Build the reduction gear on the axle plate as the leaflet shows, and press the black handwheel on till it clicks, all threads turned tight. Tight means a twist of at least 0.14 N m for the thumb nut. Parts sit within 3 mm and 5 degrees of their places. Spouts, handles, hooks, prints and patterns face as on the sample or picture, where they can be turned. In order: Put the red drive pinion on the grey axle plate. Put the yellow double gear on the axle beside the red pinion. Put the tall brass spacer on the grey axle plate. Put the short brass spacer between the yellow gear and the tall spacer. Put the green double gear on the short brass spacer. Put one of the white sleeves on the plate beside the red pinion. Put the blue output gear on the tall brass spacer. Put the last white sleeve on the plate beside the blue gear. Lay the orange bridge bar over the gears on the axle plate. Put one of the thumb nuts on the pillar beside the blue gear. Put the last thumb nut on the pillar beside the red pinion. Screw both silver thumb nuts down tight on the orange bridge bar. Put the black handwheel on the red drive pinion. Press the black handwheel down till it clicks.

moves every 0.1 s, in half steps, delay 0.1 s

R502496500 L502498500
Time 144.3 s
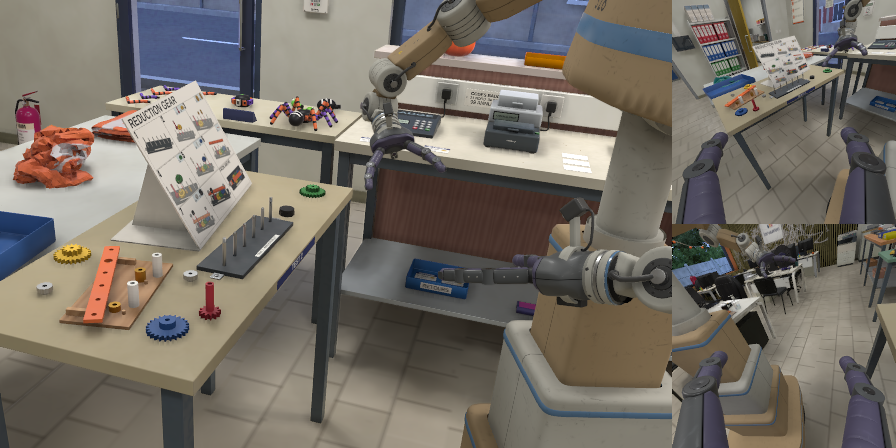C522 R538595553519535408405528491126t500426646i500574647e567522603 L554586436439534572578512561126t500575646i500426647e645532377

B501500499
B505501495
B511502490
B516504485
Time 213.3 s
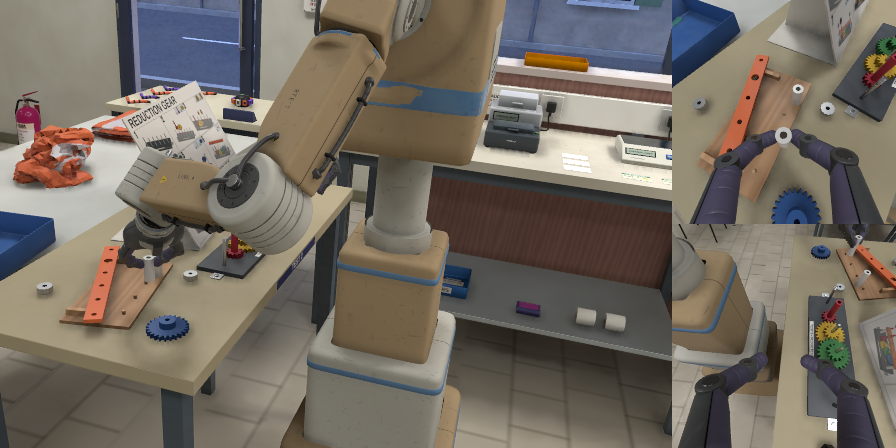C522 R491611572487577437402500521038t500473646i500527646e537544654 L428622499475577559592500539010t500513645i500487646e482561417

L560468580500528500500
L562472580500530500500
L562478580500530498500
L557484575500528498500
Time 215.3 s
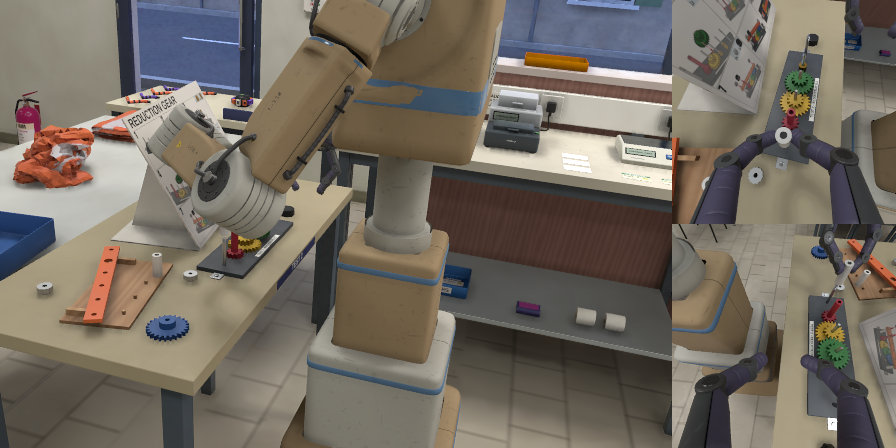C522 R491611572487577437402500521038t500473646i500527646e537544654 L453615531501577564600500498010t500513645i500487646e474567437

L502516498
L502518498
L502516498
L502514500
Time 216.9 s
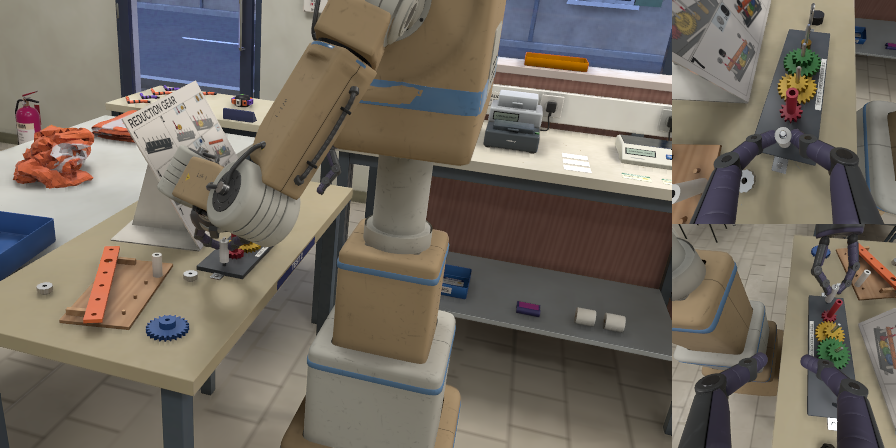C522 R491611572487577437402500521038t500473646i500527646e537544654 L453630531500577564600501498010t500513645i500486646e479570438

Lt500501500i500499500
Lt500503500i500497500
Lt500505500i500496500
Lt500506500i500494500
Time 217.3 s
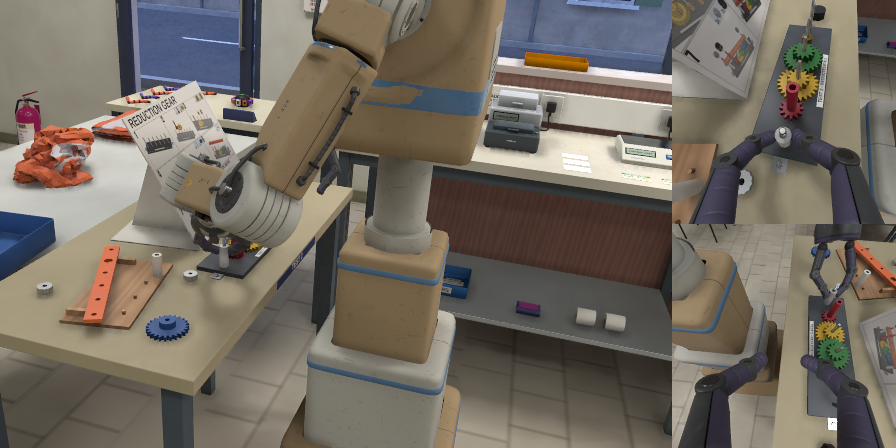C522 R491611572487577437402500521038t500473646i500527646e537544654 L453632531500577564600501498015t500515646i500484647e479570438

hold
L502498500i500497500
hold
hold
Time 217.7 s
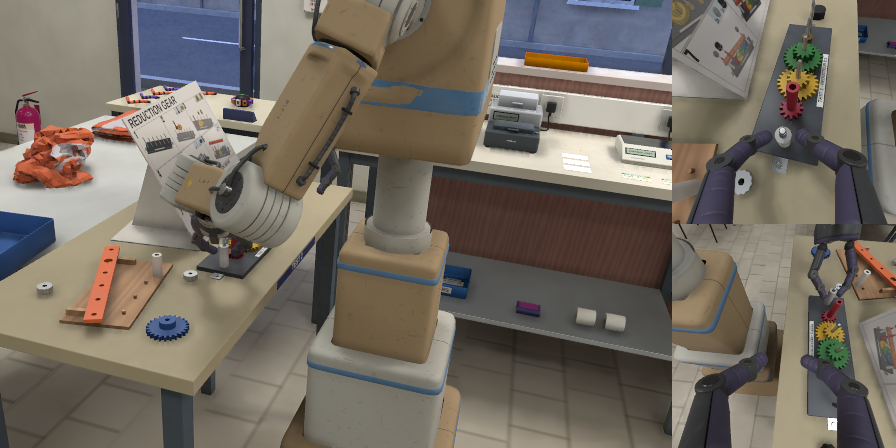C522 R491611572487577437402500521038t500473646i500527646e537544654 L453632531500577564600501498026t500521646i500479647e479570438

L502488491500498500500
L500480480500494500500
L495476452498486500500
L488478425496480499500t500506500i500494500
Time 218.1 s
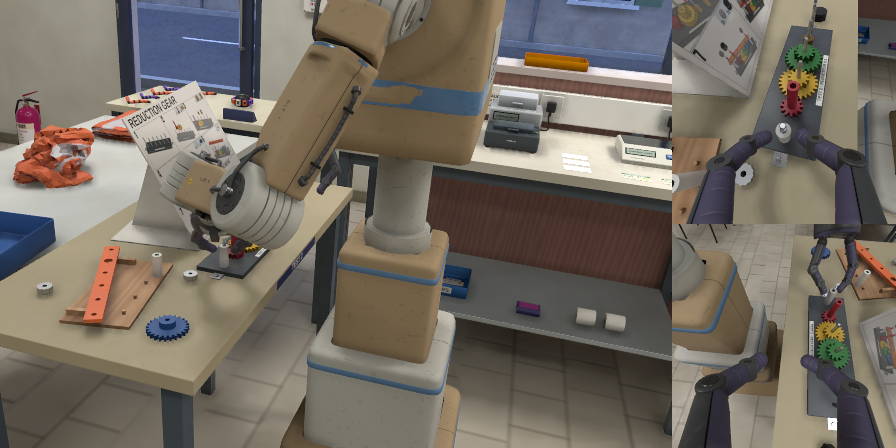C522 R491611572487577437402500521038t500473646i500527646e537544654 L453630529498577564600501502026t500521646i500479647e480570436

L482482406496476499500
L479488400496474499500
L477490397494474499500
L477494399494474499500
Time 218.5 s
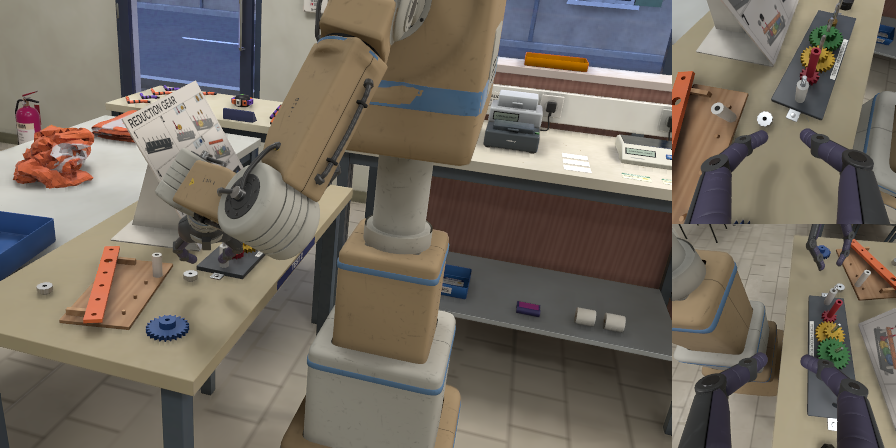C522 R491611572487577437402500521038t500473646i500527646e537544654 L448627509488579560598501519037t500527646i500473647e485566422

L475496399495474497500
L475500399495474497500e516456444
L476506403495474497500
L480512416496476499500
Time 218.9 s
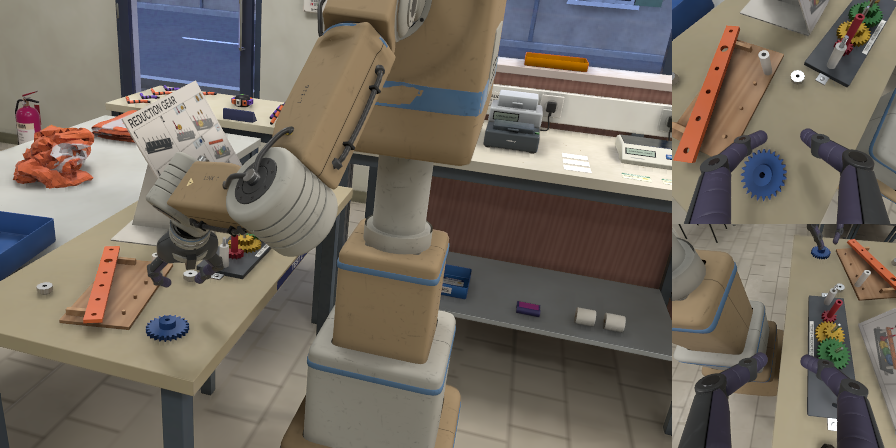C522 R491611572487577437402500521038t500473646i500527646e537544654 L442627487479582553593500538038t500527646i500473647e489557408

L490514437496482501500
L497510462498488500500
L501504484
L501500496500498500500
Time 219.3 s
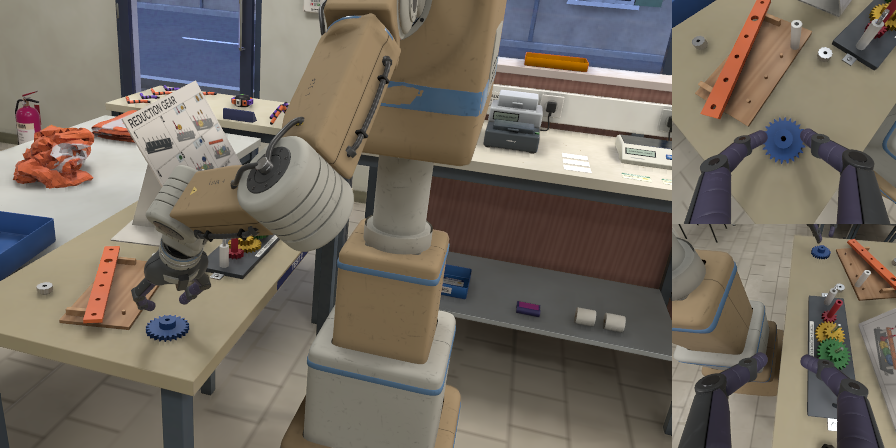C522 R491611572487577437402500521038t500473646i500527646e537544654 L439630475473583549588500548038t500527646i500473647e493552402

hold
hold
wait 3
L505498503
hold
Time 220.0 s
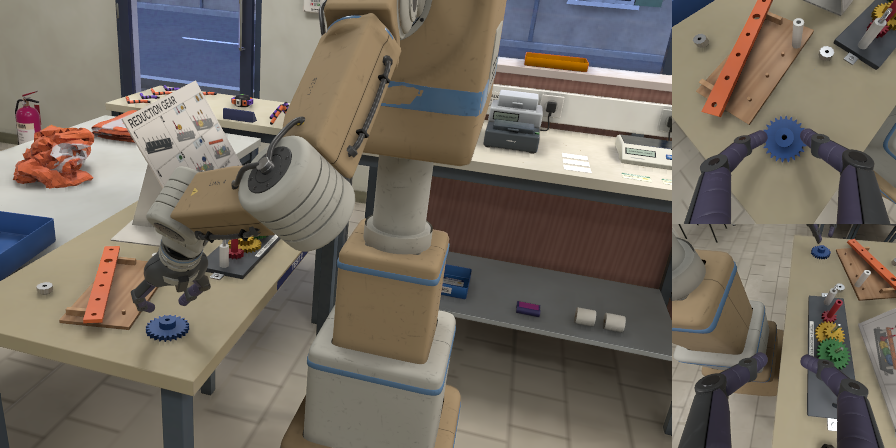C522 R491611572487577437402500521038t500473646i500527646e537544654 L439630475473583549587500549038t500527646i500473647e494552402

L502496502
hold
hold
L500508500
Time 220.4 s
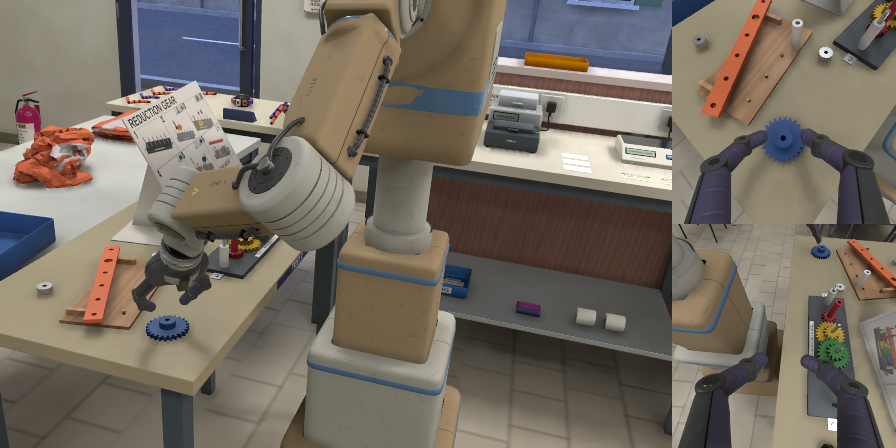C522 R491611572487577437402500521038t500473646i500527646e537544654 L440630475473583549587500549038t500527646i500473647e494552402

L500518500
L500524500500500502500
L500526500
L502524500
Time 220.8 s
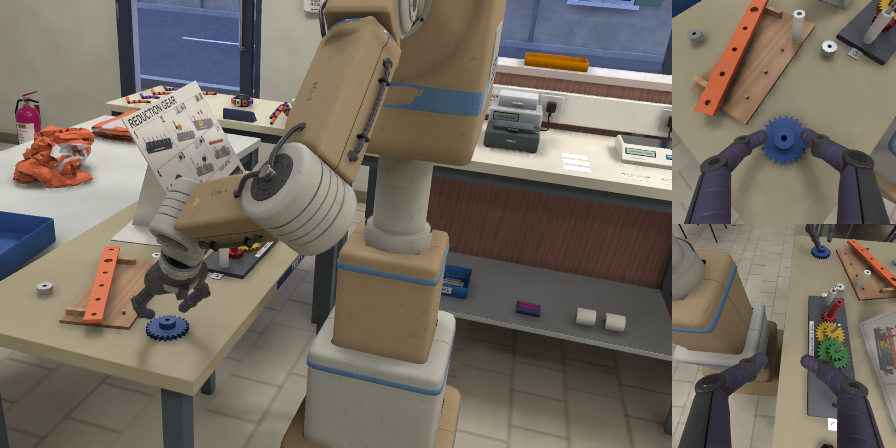C522 R491611572487577437402500521038t500473646i500527646e537544654 L439634475473583549587500549038t500527646i500473647e494554404

L502518500
L502508500
hold
hold
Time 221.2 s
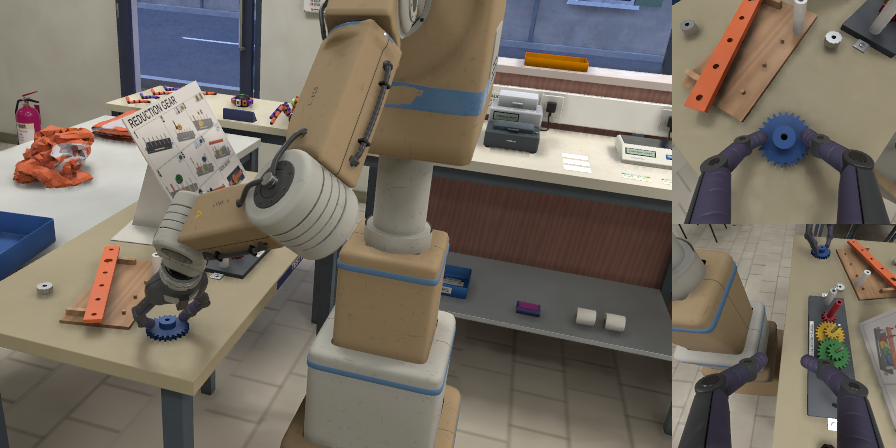C522 R491611572487577437402500521038t500473646i500527646e537544654 L439638475473583549587500549038t500527646i500473647e495556405

Lt500496500i500505500
hold
Lt500496500i500505500
Lt500496500i500505500
Lt500496500i500505500
Lt500496500i500505500
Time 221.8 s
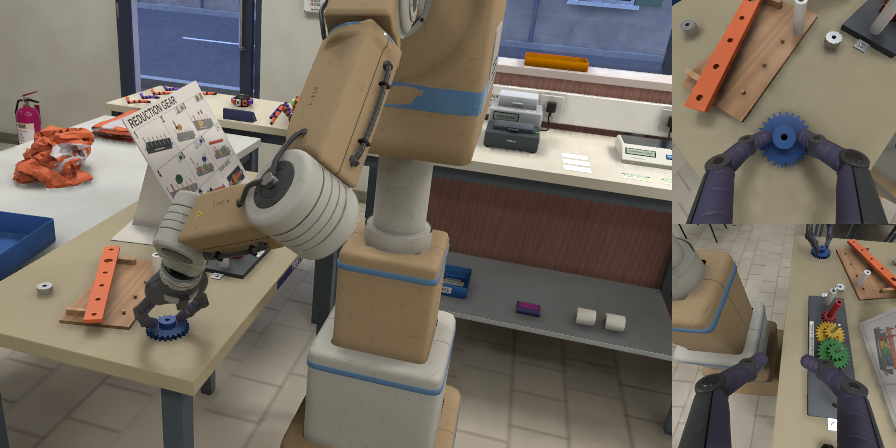C522 R491611572487577437402500521038t500473646i500527646e537544654 L439638475473583549587500549029t500523646i500478647e495556405

Lt500496500i500505500
Lt500499500i500503499
L502498500t500496498i500508497
Lt500492497i500513495
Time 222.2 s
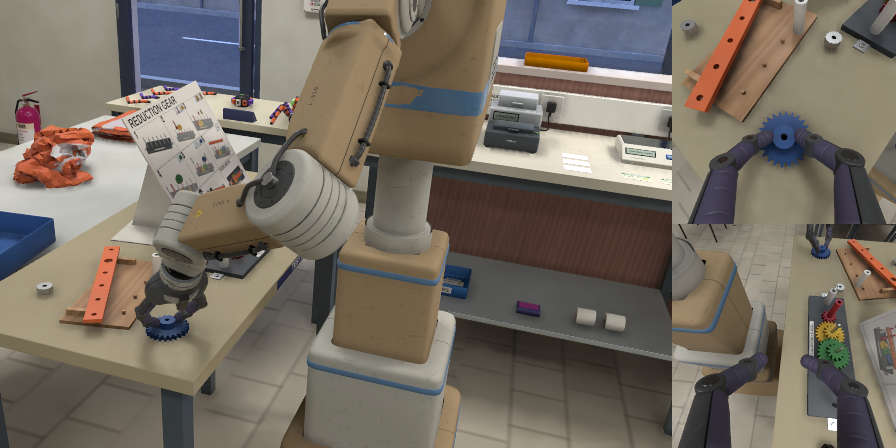C522 R491611572487577437402500521038t500473646i500527646e537544654 L439637475473583549587500549022t500520646i500481647e495556405

hold
Lt500491497
Li500512496
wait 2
L501486504
L498472509
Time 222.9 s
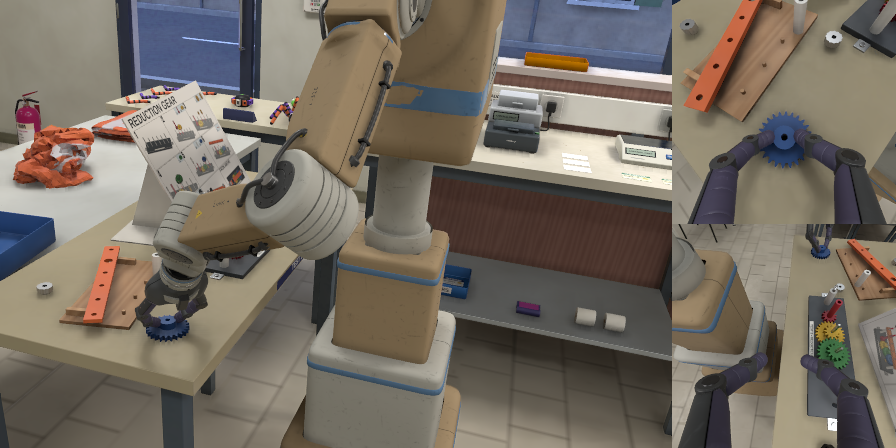C522 R491611572487577437402500521038t500473646i500527646e537544654 L439638475473583549587500549020t500519646i500482646e495556405

L491456526498504500500
L484446544498508500500
L478440559500508500500
L474436568500508498500
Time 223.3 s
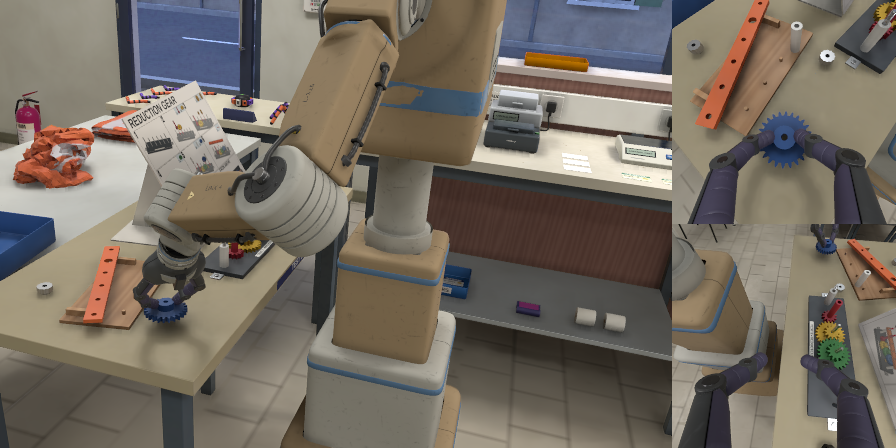C522 R491611572487577437402500521038t500473646i500527646e537544654 L437630481474583549589501546020t500519646i500482646e491556406

L474442570500508498500
L474452566500508500500
L481470548500508500500
L486482533
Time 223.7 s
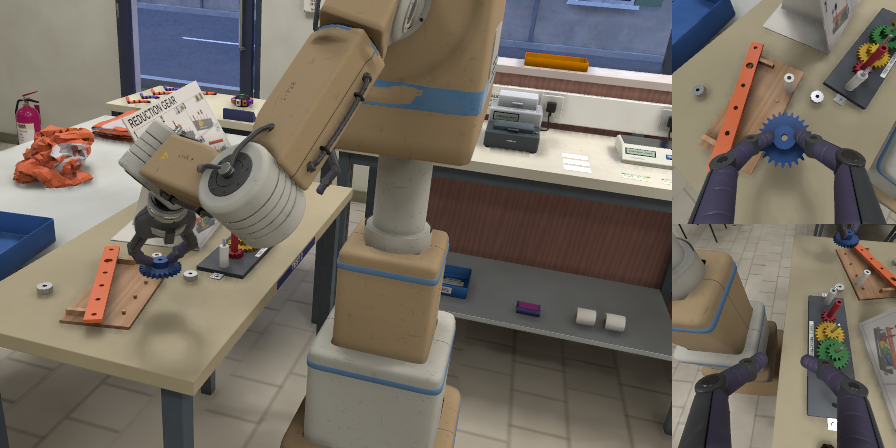C522 R490611572487577437402500521038t500473646i500527646e537544654 L432619495477583550591500541020t500519646i500482646e480558415

L495492515
hold
hold
hold
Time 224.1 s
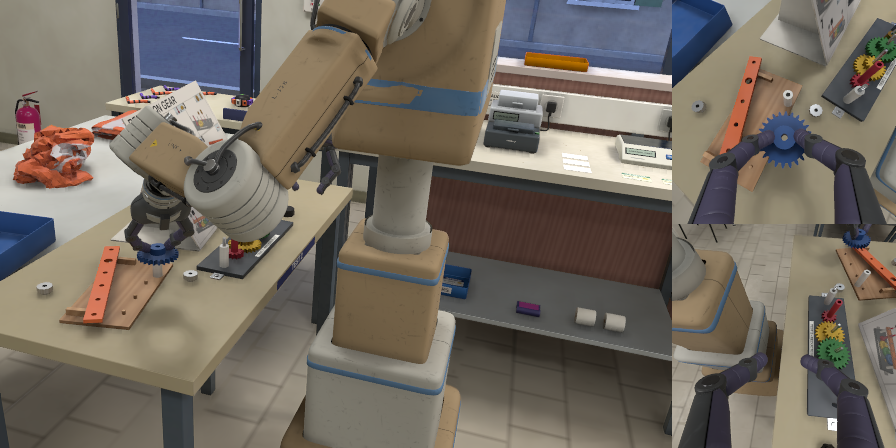C522 R491611572487577437402500521038t500473646i500527646e537544654 L429616500478583551592500539020t500519646i500482646e476559419

hold
hold
L502498498
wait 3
B499500497
B496499488
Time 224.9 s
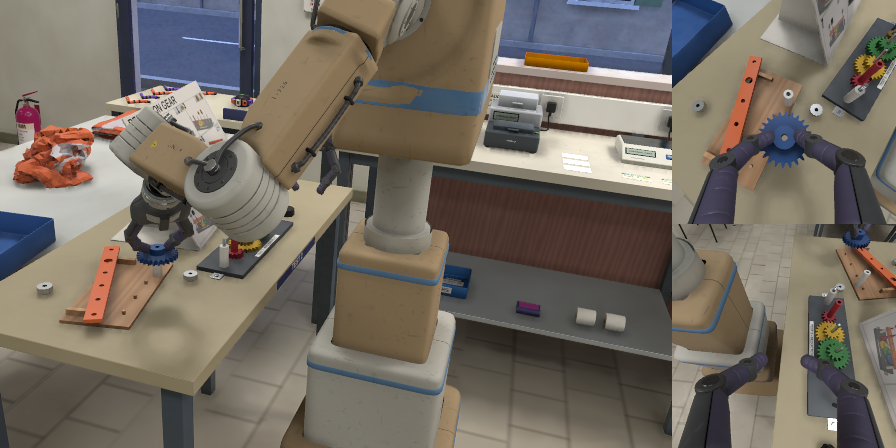C522 R491611572487577437402500521038t500473646i500527646e537544654 L429617499478583551592500539020t500519646i500482646e476559419

B492498475
B487498461
B483497450
B480497440
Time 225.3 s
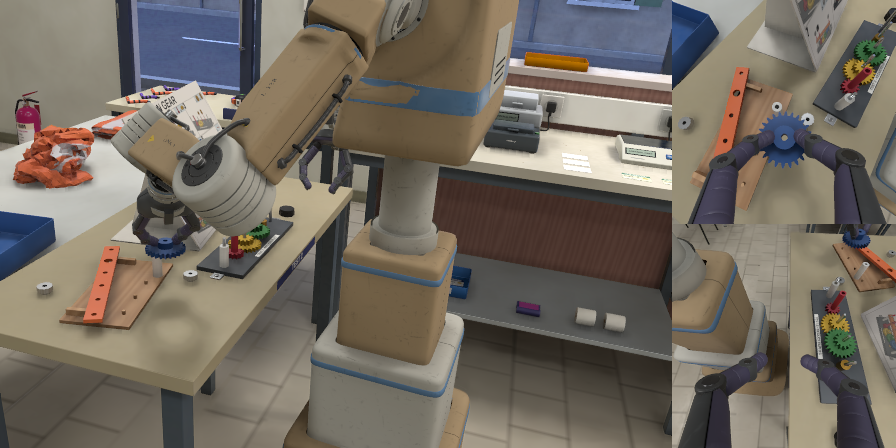C522 R499611575481577439404500530038t500473646i500527646e549544653 L432617508482583553595500531020t500519646i500482646e472559423

B477496431
B475496426
B475496425
B474496423
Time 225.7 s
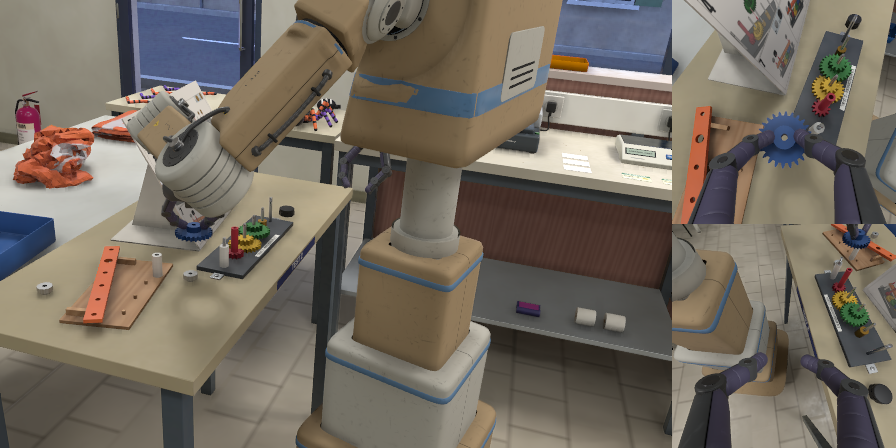C522 R520611580469577444413500548038t500473646i500527646e583544647 L441616528494583555599500511020t500519646i500482646e464559435

B475496425
B477497431
B479497438
B482497446
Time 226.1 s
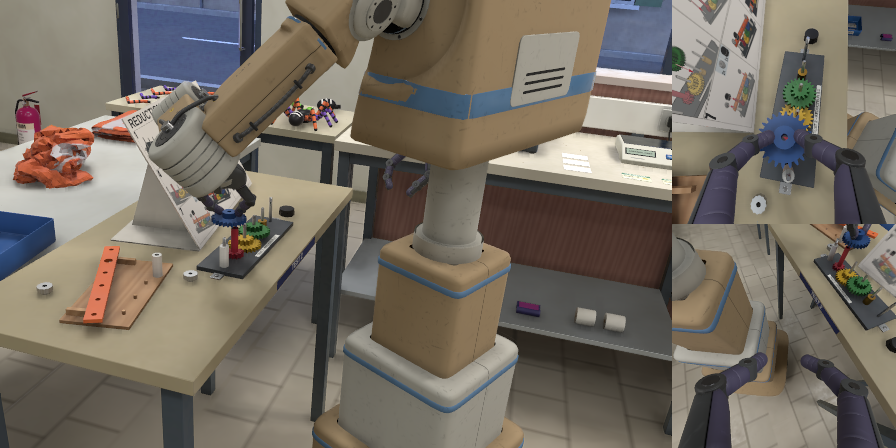C522 R543611580458577452425500566038t500473646i500527646e619544632 L454616546505583555600500490020t500519646i500482646e457559452

B486497458
B491498471
B495499485
hold
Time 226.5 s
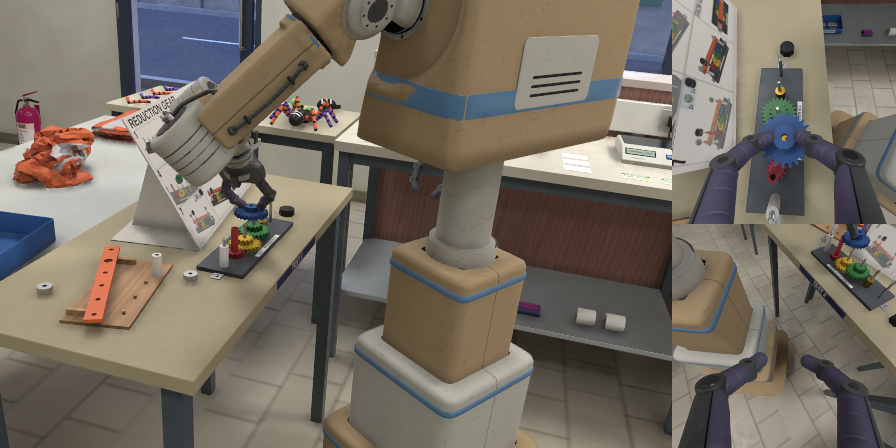C522 R555611579453577457433500574038t500473646i500527646e639544619 L463616555511583554598500479020t500519646i500482646e454559462

hold
hold
hold
L502496500
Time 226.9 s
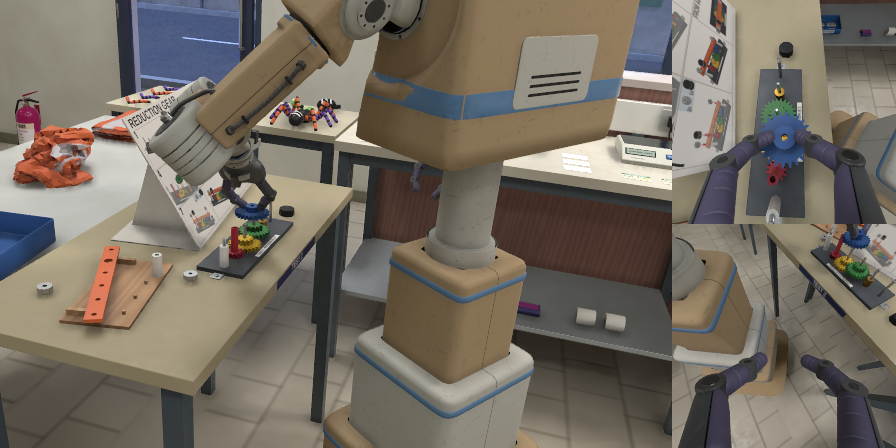C522 R555611579453577457433500574038t500473646i500527646e640544618 L463617555512583554598500479020t500519646i500482646e454559462

L504496509500502500500
L505496526500504500500
L505498550500506500500
L507502570500508500500
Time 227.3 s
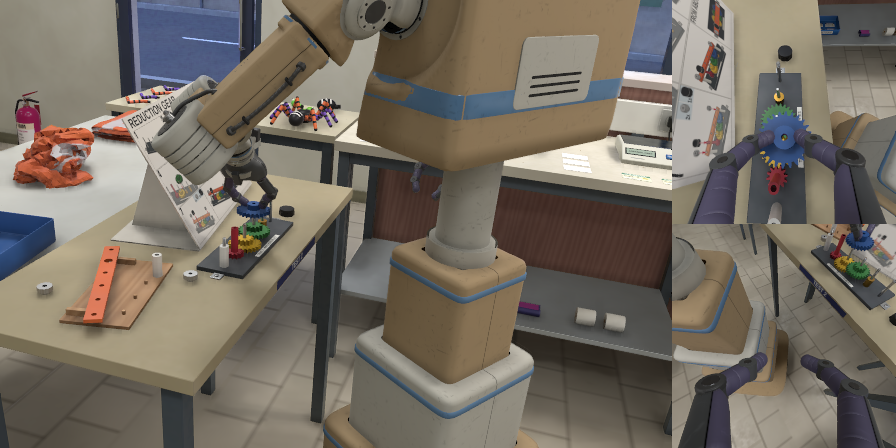C522 R555611578453577457433500574038t500473646i500527646e640544618 L463616559513583554597500477020t500519646i500482646e454559465

L511506581502508500500
L510508577502508500500
L508508555500506502500
L504506534500504502500
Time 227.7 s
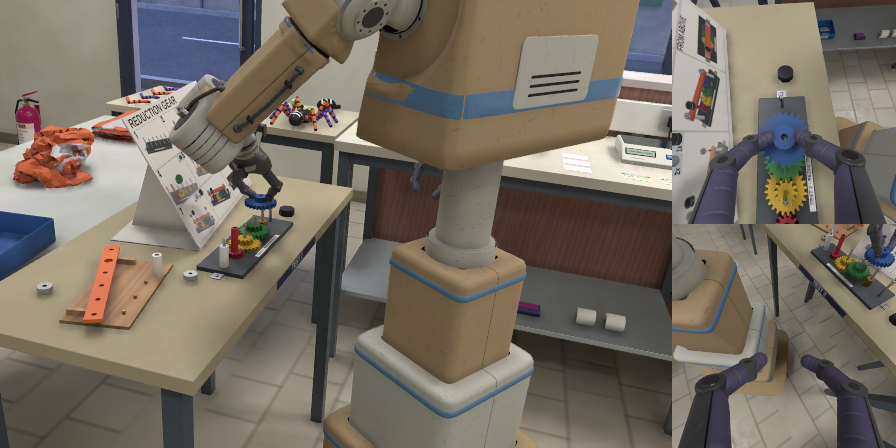C522 R555611579453577457433500574038t500473646i500527646e640544618 L465618575517583553596500471020t500519646i500482646e456561482

L503502514
hold
hold
hold
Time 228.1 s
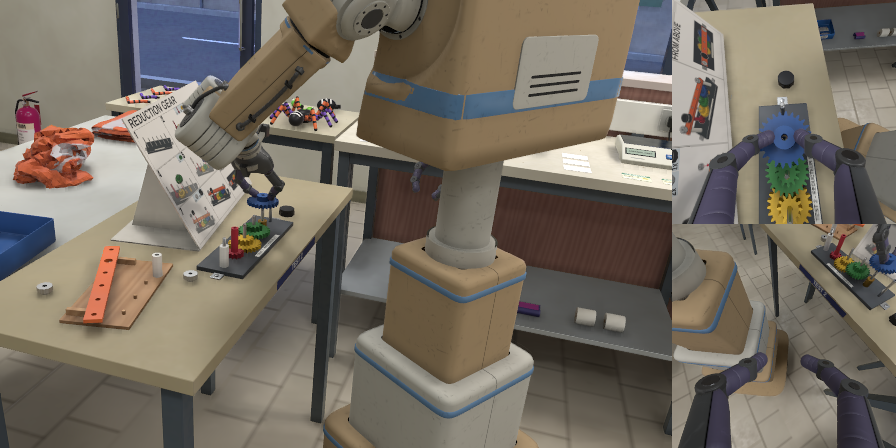C522 R555611578453577457433500574038t500473646i500527646e640544618 L466619578517583553595500470020t500519646i500482646e457561486

L500502500500504500500
L498506500498506500500
L500508500
L500512498
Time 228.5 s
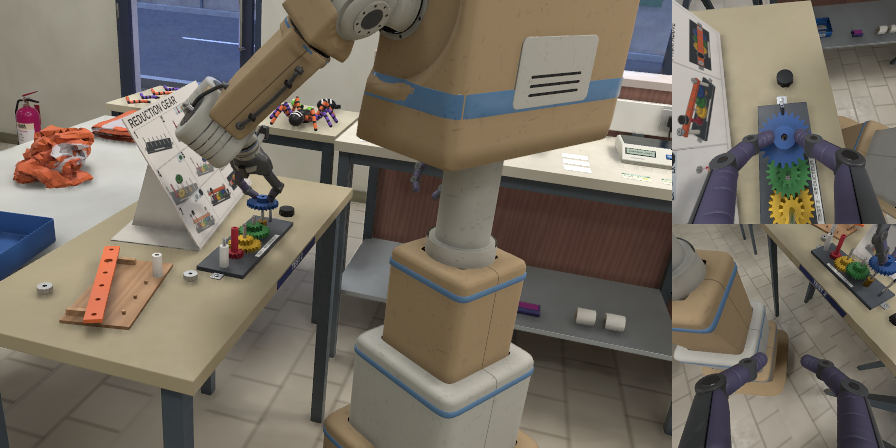C522 R555611579453577457433500574038t500473646i500527646e640544618 L466621579518583552595500467020t500519646i500482646e457560487

L502516498
L500514498
hold
L502500498
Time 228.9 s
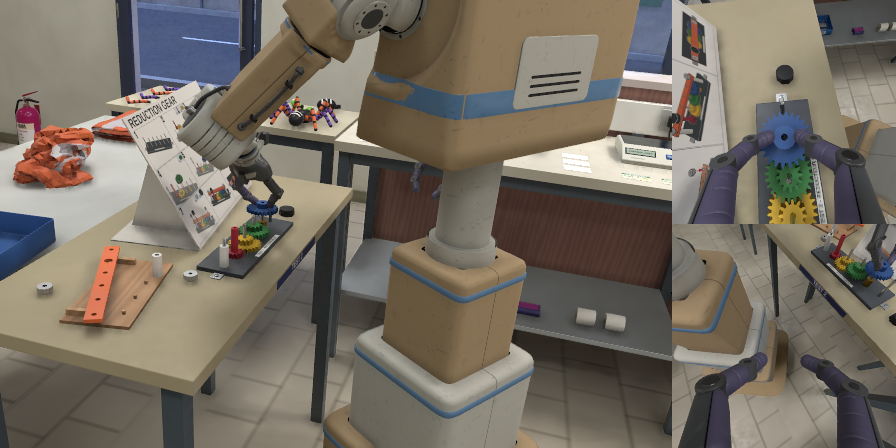C522 R555611578453577457433500574038t500473646i500527646e640544618 L466624579518584552594500467020t500519646i500482646e458561488

L502498498
hold
L500500498
L500510498
L502520498
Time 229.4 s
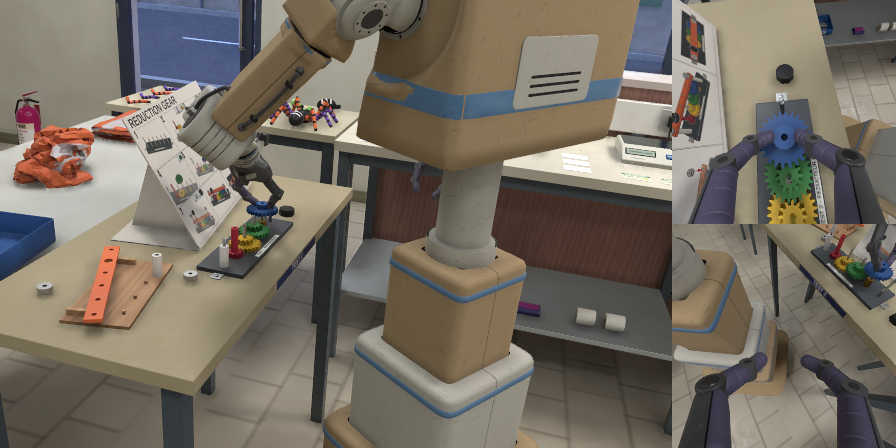C522 R555611579453577457433500574038t500473646i500527646e640544618 L466624579518583552595500467020t500519646i500482646e458561488

L502524498
L500520498
L499510496
hold
